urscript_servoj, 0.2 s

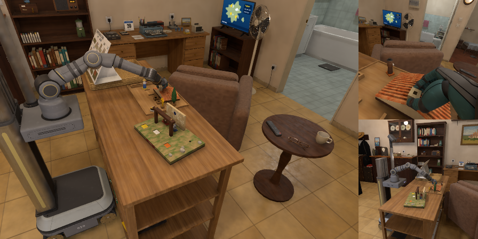R joints -11 62 -35 59 -93 -51 141, 693 50 84, 0 55 -84, 100 0 0, 17, tips 13 24 105, 17 53 106, 3 54 105. Torso joints 508. Base. Camera 192 -1170 752, 39 72 -58, 89 -45 4
servoj([-0.1954, 1.0837, -0.6166, 1.0368, -1.6259, -0.8931, 2.4662])
rq_move(201)
set_thumb([0.013, 0.024, 0.105])
set_index([0.017, 0.053, 0.106])
set_middle([0.003, 0.054, 0.105])
set_torso([0.508])
set_base([0.000, 0.000, 0.0000])

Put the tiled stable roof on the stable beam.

servoj([-0.2034, 1.0466, -0.6387, 1.0323, -1.6554, -0.9204, 2.4986])
rq_move(249)
set_thumb([0.015, 0.041, 0.100])
set_index([0.017, 0.040, 0.102])
set_middle([0.003, 0.049, 0.104])
set_base([0.000, 0.000, 0.0001])
